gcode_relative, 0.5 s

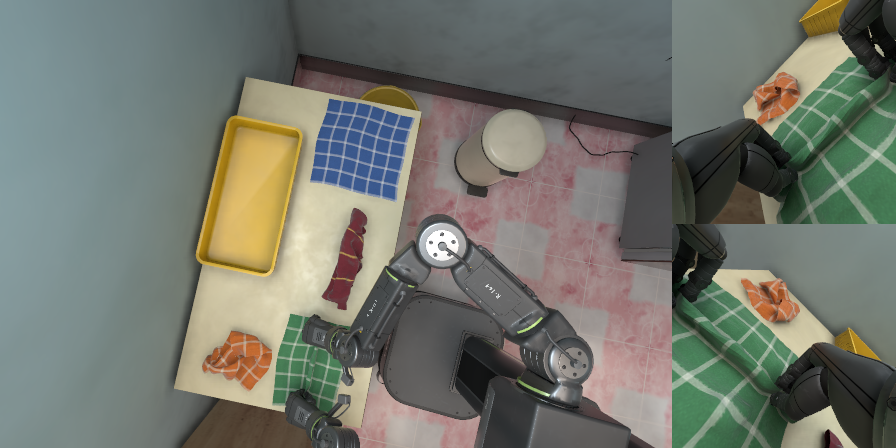R 521 -78 12, 0 0 -100, 100 9 0, 0, tips 13 29 104, 18 40 105, 4 39 105, -11 38 103, -23 40 92. L 515 82 12, 1 0 -100, -100 2 -1, 0, tips 13 -29 104, 17 -39 104, 6 -39 104, -11 -38 102, -24 -40 92. Base. Camera 525 -288 995, 2 -7 -100, -97 -26 0

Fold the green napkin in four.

T1 G91 G1 X-3.6 Y0.1 Z33.7 A-0.3 B1.3 C0.0 S0.0
T1 M100 (thumb) 0.1 1.9 0.0
T1 M100 (index) -0.5 -0.9 -1.1
T1 M100 (middle) -0.2 -1.2 -0.2
T2 G91 G1 X-3.6 Y-0.1 Z34.1 A0.0 B2.2 C0.0 S0.2
